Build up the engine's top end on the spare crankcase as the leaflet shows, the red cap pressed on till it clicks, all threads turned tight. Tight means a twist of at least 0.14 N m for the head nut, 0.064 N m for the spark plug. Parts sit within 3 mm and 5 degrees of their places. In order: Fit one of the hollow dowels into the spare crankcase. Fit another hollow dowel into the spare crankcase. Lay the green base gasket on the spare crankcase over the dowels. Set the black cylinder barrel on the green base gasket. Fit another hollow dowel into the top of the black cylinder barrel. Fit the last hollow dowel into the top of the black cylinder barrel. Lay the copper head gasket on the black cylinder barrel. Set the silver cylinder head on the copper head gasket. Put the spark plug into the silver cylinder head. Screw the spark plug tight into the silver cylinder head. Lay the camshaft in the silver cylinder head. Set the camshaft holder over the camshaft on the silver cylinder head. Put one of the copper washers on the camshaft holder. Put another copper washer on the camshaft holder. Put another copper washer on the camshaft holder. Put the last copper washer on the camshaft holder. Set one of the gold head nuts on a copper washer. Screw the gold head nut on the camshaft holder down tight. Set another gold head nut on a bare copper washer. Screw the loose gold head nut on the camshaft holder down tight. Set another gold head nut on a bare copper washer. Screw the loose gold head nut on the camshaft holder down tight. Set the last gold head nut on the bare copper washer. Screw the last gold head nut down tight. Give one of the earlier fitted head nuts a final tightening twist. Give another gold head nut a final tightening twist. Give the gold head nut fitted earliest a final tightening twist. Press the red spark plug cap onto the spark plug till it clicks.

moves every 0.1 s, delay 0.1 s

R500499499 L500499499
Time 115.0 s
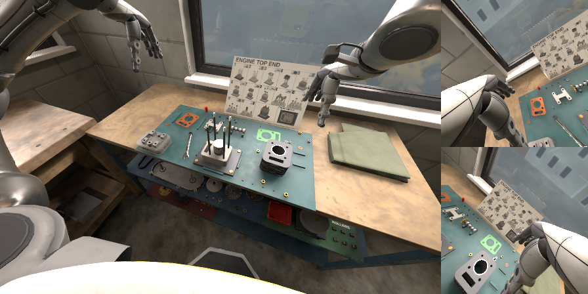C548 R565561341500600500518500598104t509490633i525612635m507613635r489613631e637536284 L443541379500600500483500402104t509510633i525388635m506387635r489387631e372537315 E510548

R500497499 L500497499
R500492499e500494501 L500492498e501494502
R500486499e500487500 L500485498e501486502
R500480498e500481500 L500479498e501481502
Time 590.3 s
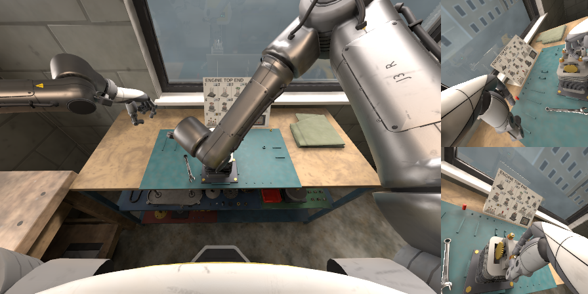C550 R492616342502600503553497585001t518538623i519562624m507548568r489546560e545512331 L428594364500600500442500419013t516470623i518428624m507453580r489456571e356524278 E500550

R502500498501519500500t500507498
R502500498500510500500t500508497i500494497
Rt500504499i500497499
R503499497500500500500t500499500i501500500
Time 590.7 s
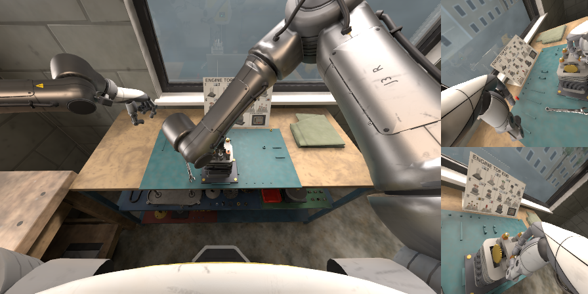C550 R492616342502600503571497570001t518538623i519562624m507548568r489547560e542513330 L428594364500600500442500419013t516470623i518428624m507453580r489456571e356524278 E500550

Ri501501500
Rt500499500i500501500
Rt500499500i500501500
Rt500498500
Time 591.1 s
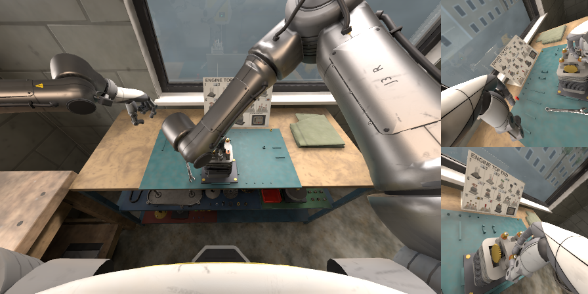C550 R492616342502600503571497570003t517537623i520564624m507548568r489547560e542513331 L428594364500600500442500419013t516470623i518428624m507453580r489456571e356524278 E500550

Rt499495499i499504499m500500501
Rt499494499i498506499m500499506r500498505
Rt500497499m500498508r500499505
Rt500499500i499502500m500498508r500499506
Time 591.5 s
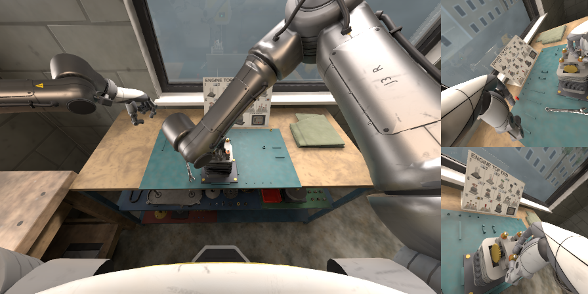C550 R492616342502600503571497570010t517532622i519569623m507548571r489546563e542513331 L428594364500600500442500419013t516470623i518428624m507453580r489456571e356524278 E500550

Rt500501500m499500506r500499506
Rm499501505
Rr500498504
Rm500500502
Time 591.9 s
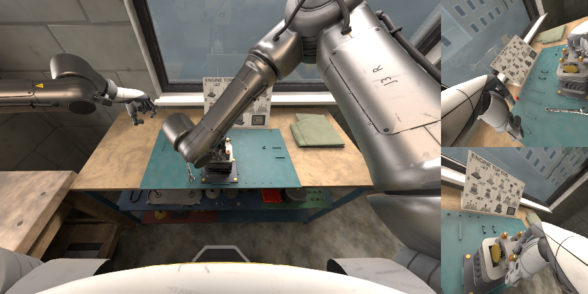C550 R492616342502600503571497570010t517532622i518570623m506547579r489544570e542513331 L428594364500600500442500419013t516470623i518428624m507453580r489456571e356524279 E500550

hold
R501499499500492500500
R501499500500476500500e513495500
R502499499500465500500
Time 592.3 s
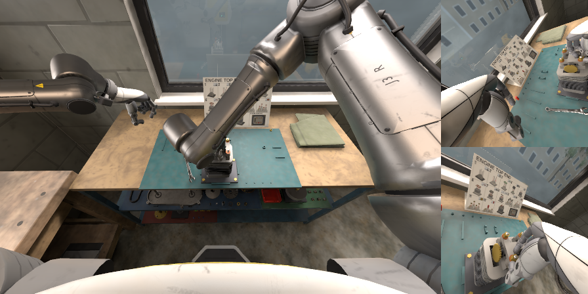C550 R492616342502600503559497580010t517532622i518570623m507547580r489543571e545512331 L428594364500600500442500419013t516470623i518428624m507453580r489456571e356524278 E500550

R503499498500462500500
R502500498500461501500e534499502
R502500499500461501500
R502499499500470501500t500503500i500497500
